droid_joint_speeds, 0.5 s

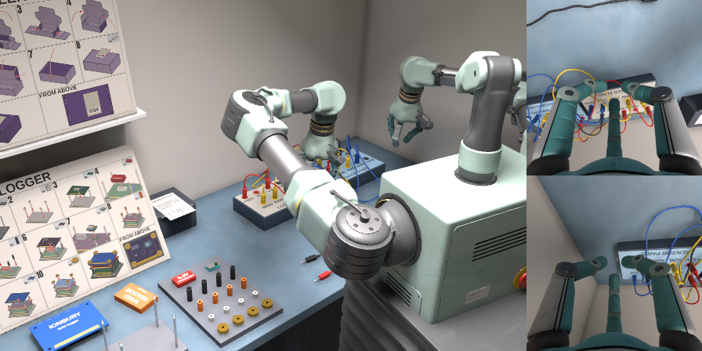R joints 100 43 -101 75 113 -93 -5, 644 -350 149, 25 -10 -96, 42 91 2, 25, tips 0 -20 146, 18 11 146, -18 10 146. L joints 105 10 -105 85 128 -95 43, 536 1 148, 10 3 -99, -51 86 -3, 25, tips 0 20 147, 18 -10 146, -18 -10 147. Torso joints 367. Base. Camera -603 701 910, 78 -38 -49, -44 -90 0

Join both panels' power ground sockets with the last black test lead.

[-0.04, 0.15, -0.41, 0.79, -0.37, -0.52, 0.05, 0.82, 0.000, 0.000, 0.000, 0.000, 0.000, 0.000, 0.000, 0.000, 0.000, -0.05, -0.48, -0.46, 0.00, 0.58, -0.48, 0.12, 0.82, 0.000, 0.000, 0.000, 0.000, 0.000, 0.000, 0.000, 0.000, 0.000, 0.000, 0.000, 0.000, 0.000]
